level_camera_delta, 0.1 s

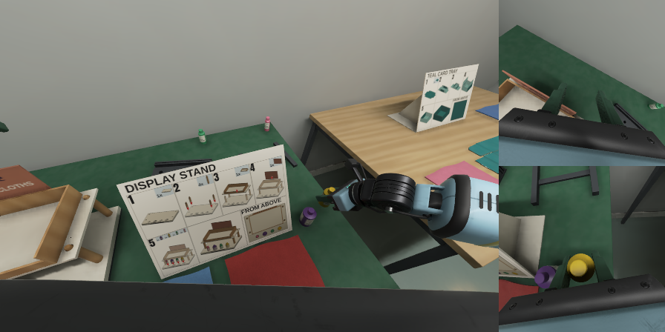R 258 487 307, -31 82 49, 85 0 53, 37. L -577 213 290, -44 71 56, 79 0 62, 55. Base. Camera 1372, 0 74 67, 100 0 0

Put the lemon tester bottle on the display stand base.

R507468488500507500484 L500500500
